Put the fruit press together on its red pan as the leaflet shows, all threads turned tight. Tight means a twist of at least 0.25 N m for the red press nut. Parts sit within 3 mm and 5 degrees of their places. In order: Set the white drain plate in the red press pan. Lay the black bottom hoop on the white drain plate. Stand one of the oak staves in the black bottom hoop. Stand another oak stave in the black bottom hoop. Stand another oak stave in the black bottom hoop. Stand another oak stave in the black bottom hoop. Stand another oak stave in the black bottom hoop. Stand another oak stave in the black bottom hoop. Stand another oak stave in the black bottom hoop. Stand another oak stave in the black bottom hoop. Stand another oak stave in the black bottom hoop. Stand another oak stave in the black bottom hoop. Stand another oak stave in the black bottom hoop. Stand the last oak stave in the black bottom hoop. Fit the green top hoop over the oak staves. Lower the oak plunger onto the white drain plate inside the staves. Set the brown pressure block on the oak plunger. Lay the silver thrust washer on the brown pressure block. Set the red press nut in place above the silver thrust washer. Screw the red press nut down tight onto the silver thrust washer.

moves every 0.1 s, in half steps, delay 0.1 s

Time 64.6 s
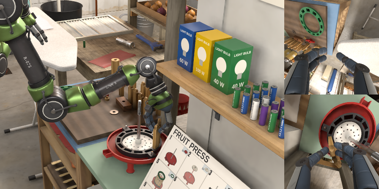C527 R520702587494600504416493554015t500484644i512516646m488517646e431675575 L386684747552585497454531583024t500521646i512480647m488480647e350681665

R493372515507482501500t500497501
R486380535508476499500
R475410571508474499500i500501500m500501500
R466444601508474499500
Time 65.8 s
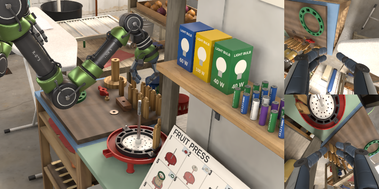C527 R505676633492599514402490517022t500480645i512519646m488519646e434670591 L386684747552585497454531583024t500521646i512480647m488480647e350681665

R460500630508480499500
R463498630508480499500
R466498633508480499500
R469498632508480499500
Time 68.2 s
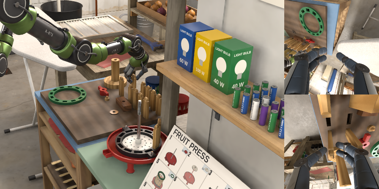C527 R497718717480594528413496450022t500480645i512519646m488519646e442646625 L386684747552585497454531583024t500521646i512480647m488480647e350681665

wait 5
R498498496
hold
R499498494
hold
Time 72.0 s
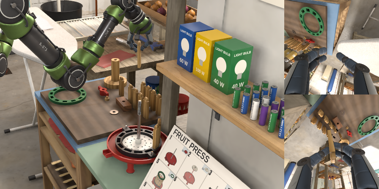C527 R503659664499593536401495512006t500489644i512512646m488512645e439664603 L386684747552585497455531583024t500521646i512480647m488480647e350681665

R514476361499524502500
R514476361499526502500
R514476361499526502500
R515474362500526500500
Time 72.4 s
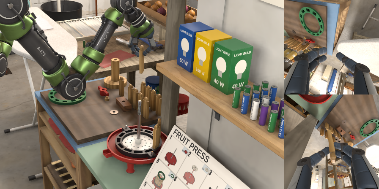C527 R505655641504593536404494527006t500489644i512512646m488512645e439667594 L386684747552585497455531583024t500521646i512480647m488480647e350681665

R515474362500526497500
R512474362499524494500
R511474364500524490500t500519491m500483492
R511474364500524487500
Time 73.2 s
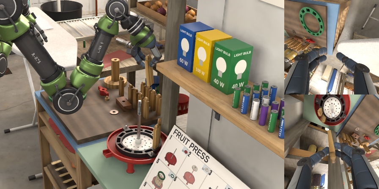C527 R511647595523592533416502554006t500489644i512512646m488512645e441670576 L386684747552585497455531583024t500521646i512480647m488480647e350681665

R510538394500532510500
R507572423502532520500
R503604459503532521500
R500622482503530515500
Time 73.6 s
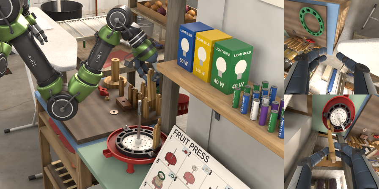C527 R512657579521593529428495569006t500489644i512512646m488512645e437673570 L386684747552585497454531584024t500521646i512480647m488480647e350681665

R498632496502528507500
R497636500500526503500
R496636502500526500500
R496632502498526499500
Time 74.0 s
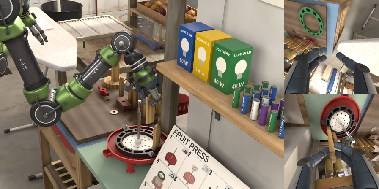C527 R512680579522594527440492579006t500489644i512512646m488512645e421678570 L386684747552585497454531583024t500521646i512480647m488480647e350681665

R496616499500520500500t500518491
R497594500500516500500
R498566499
R498544499
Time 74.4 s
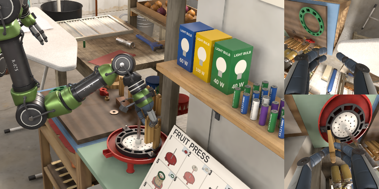C527 R512697579525594524449492585006t500488644i512512646m488512645e412680569 L386684747552585497454531583024t500521646i512480647m488480647e350681665

R498524499
R497514497
hold
hold
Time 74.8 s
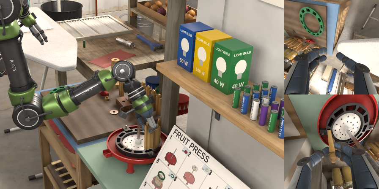C527 R512701579525594524449492586006t500488644i512512646m488512645e410680569 L386684747552585497454531583024t500521646i512480647m488480647e350681665

hold
hold
hold
R499498502
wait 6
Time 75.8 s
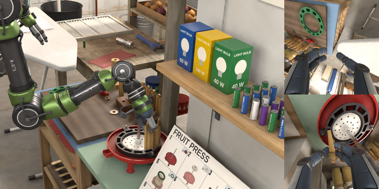C527 R512701579525594524449492586006t500488644i512512646m488512645e410680569 L386684747552585497454531583024t500521646i512480647m488480647e350681665

R498506499
R498514499
R498520499
R498522499
R498524499
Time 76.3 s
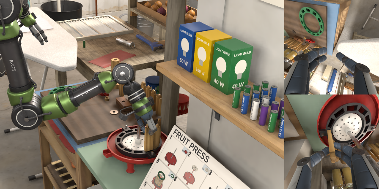C527 R512704579525594524449492586006t500488644i512512646m488512645e409680568 L386684747552585497454531583024t500521646i512480647m488480647e350681665

R498526499
R498520499
R498514499
hold
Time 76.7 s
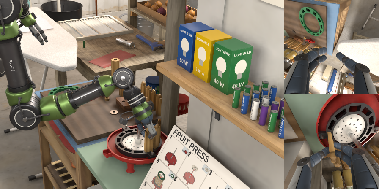C527 R512708579525594524449492586006t500488644i512512646m488512645e408680568 L386684747552585497454531583024t500521646i512480647m488480647e350681665

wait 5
R498502499
hold
hold
R498500499t500513495i500486494m500486494
Rt500505498i500495498m500495498
R498498499t500499500i500501500m500501500
R498492499t500498500i500502500m500502500
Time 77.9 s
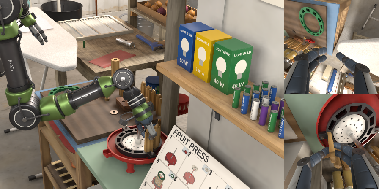C527 R512708579525594524449492586008t500487644i512512646m488512646e408680568 L386684747552585497454531583024t500521646i512480647m488480647e350681665

R498470499t500497500i500503500m500503500
R498440499i500503500m500503500
R500404500501492498500
R500382500501486498500t500498500i500503500m500503500
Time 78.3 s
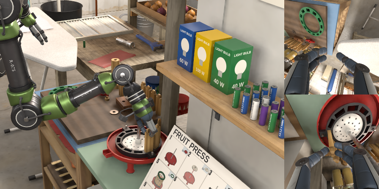C527 R512700579525594524448492585014t500484644i512516646m488516646e411680569 L386684747552585497454531583024t500521646i512480647m488480647e350681665

R500368500503476497500t500497501m500502501
R498370506504470498500t500497501i500502501m500502501
R491384529504462498500t500497501i500502501
R484406560504458498500m500501500
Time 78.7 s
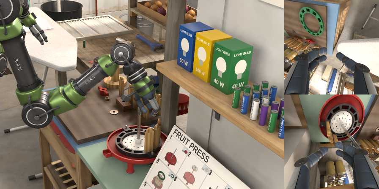C527 R512678581522593530435491576020t500481645i512518647m488518647e421678569 L386684747552585497454531583024t500521646i512480647m488480647e350681665

R478442593505458497500
R474476613505462497500
R471502624505464497500
R470514628504466498500
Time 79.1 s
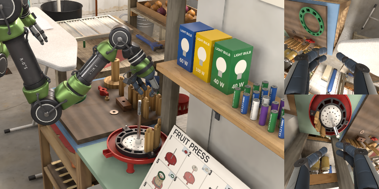C527 R508672599516592536419491558021t500480645i512519647m488519646e424677573 L386684747552585497454531583024t500521646i512480647m488480647e350681665

R470518628506466499500
R470520628506468499500
R471518626506468499500
R471518626505468497500
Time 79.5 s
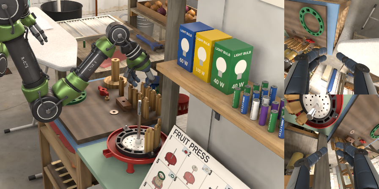C527 R503675621509591541409490541021t500480645i512519647m488519646e422677577 L386684747552585497454531583024t500521646i512480647m488480647e350681665

R470518628505466497500
R468518627505466497500
R468518627504468498500
R471518626504468498500
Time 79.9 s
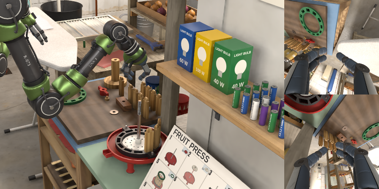C527 R498678643502590544403491522021t500480645i512519647m488519646e422677583 L386684747552585497454531583024t500521646i512480647m488480647e350681665

R471518626504468498500
R471518626507468498500
R471518626507468498500
R471518626507468498500
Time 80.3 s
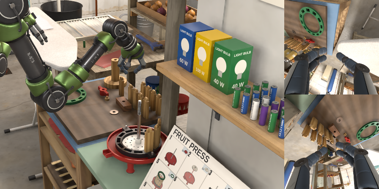C527 R493682665494589545400492503021t500480645i512519647m488519646e424674590 L386684747552585497454531583024t500521646i512480647m488480647e350681665

R471518626505466497500
R470518628504466498500
R471518626504468498500
R471522626504468498500
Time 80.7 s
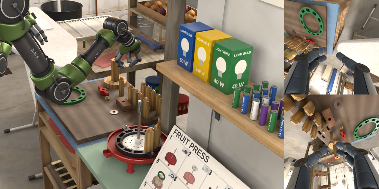C527 R488685688486588545402493483021t500480645i512519647m488519646e427670600 L386684747552585497454531583024t500521646i512480647m488480647e350681665

R473536618505466497500
R476554607505464497500
R484582575507464498500
R490604544507464498500
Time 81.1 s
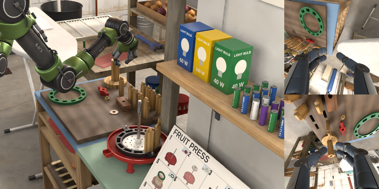C527 R484694707478587543407495463021t500480645i512519647m488519646e430665609 L386684747552585497454531583024t500521646i512480647m488480647e350681665

R497608513507472498500
R502596501504480498500
R502580494
R501568496501496498500
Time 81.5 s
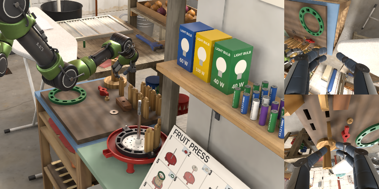C527 R483711709472587542413496450021t500480645i512519647m488519646e431665609 L386684747552585497454531583024t500521646i512480647m488480647e350681665

R499552494
R500538497
R500522497
R500512497
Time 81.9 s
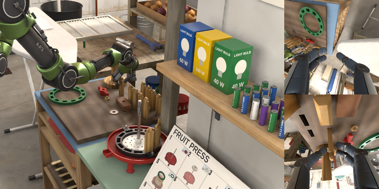C527 R483719709472587542414497450021t500480645i512519647m488519646e431665608 L386684747552585497454531583024t500521646i512480647m488480647e350681665

R500504497
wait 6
R500496497
hold
hold
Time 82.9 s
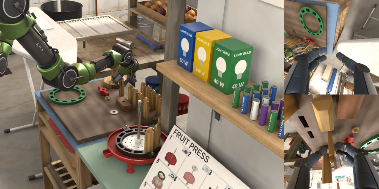C527 R483719709472587542414497450021t500480645i512519647m488519646e431665608 L386684747552585497454531583024t500521646i512480647m488480647e350681665

hold
Rt500504500i500495500m500496500
R500496497m500495500
R498494496t500504500i500494500
Rt500504500i500495500m500495500
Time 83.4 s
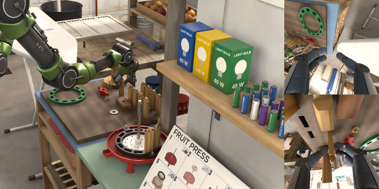C527 R483719709472587542414497450015t500483645i512515647m488515646e431665608 L386684747552585497454531583024t500521646i512480647m488480647e350681665

R498494496t500503499i500497499m500498499
R498492499t500512495i500490496m500491497
R498474499t500520490i500484492m500485493
R498452499i500484493m500484493
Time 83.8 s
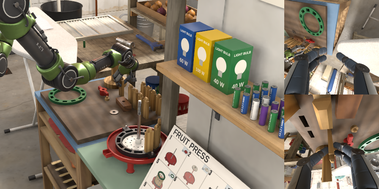C527 R483718709473587542414497450008t500487644i512511646m488512646e431665608 L386684747552585497454531583024t500521646i512480647m488480647e350681665

R500422497500510500500
R498402496502520501500
R498384496502528501500i500484493
R495374496502532501500
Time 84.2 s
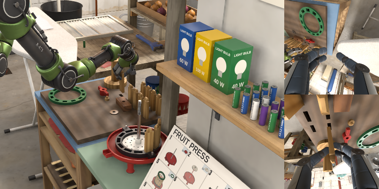C527 R483705709475586544410497456006t500488644i512511646m488512646e429666608 L386684747552585497454531583024t500521646i512480647m488480647e350681665

R497366497499534502500
R498366496499536502500
R498366493499538502500
R496372483502540501500
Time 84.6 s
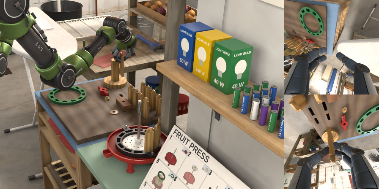C527 R483683709484586548403496475006t500488644i512511646m488512646e429664611 L386684747552585497454531583024t500521646i512480647m488480647e350681665

R495396459502542501500
R494426432500542503500
R492470403499542502500
R492504384499540502500
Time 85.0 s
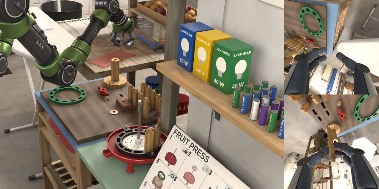C527 R483666702496586551400495500006t500488644i512511646m488512646e427665611 L386684747552585497455531583024t500521646i512480647m488480647e350681665

R491530373499538502500
R490540370499536502500
R490544370499536502500
R490546370499536502500
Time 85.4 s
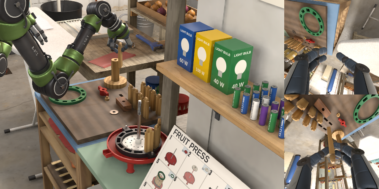C527 R482670681507586551403495522006t500488644i512511646m488512646e420673597 L386684747552585497455531583024t500521646i512480647m488480647e350681665

R490546370499536502500
R489544372499534502500
R491542373499530502500
R494542373500528500500
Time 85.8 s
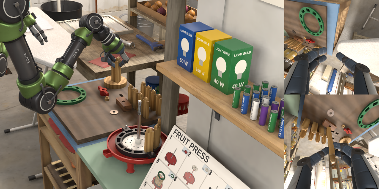C527 R480678660517586548410494542006t500488644i512511646m488512646e411679582 L386684747552585497455531583024t500521646i512480647m488480647e350681665

R496542372500526500500
R499542372500528500500
R504540373499532502500
R511540377500536503500
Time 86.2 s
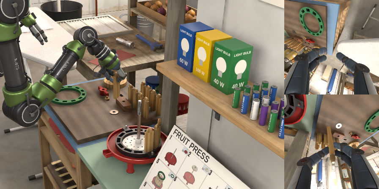C527 R480685638524586545418493556006t500488644i512511646m488512646e400681568 L386684747552585497455531583024t500521646i512480647m488480647e350681665

R521534390500540503500
R533530403499542502500
R553524420499542502500
R568526434499538502500
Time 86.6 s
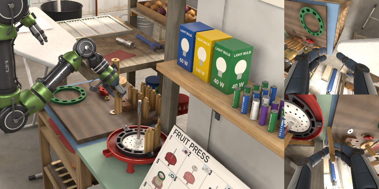C527 R484691619533586539433492574006t500488644i512511646m488512646e394681563 L386684747552585497454531583024t500521646i512480647m488480647e350681665

R557534456500530500500
R534542474498520499500
R512540489498512499500
R501532496
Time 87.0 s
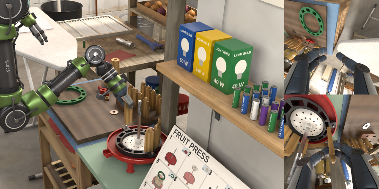C527 R494697612538586533446492584006t500488644i512511646m488512646e396681565 L386684747552585497454531583024t500521646i512480647m488480647e350681665

R498520499
R498512499
hold
hold
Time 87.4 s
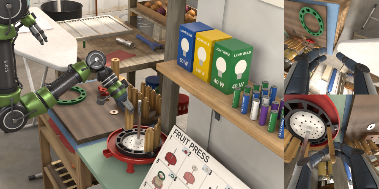C527 R494701612539586532448492585006t500488644i512511646m488512646e395681564 L386684747552585497454531583024t500521646i512480647m488480647e350681665

hold
hold
hold
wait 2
R497506500501500498500
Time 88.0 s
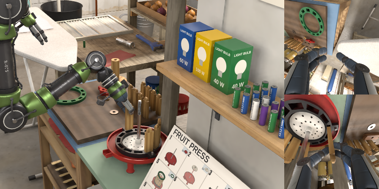C527 R494701612539586532448492585006t500488644i512511646m488512646e395681564 L386684747552585497454531583024t500521646i512480647m488480647e350681665

R497512500501498498500
R497520500
R498522499
R498524499
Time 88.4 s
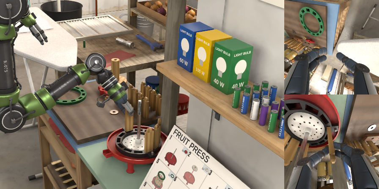C527 R494704612539586533447492584006t500488644i512511646m488512646e394681563 L386684747552585497454531583024t500521646i512480647m488480647e350681665

R498524499
R498520499
R498514499
hold
